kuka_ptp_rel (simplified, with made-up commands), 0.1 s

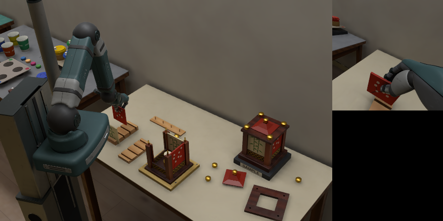R joints -91 49 121 -32 34, 16 522 140, -35 16 -92, 43 90 0, 2, tips 15 38 125, 23 56 126, 7 55 125. Torso joints 753. Base. Camera 816 -1027 1361, -27 76 -59, 96 29 -7

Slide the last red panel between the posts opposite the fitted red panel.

GRIP(0.0)
SET_base({forward -11.9, left 0.1, turn_left -0.73})
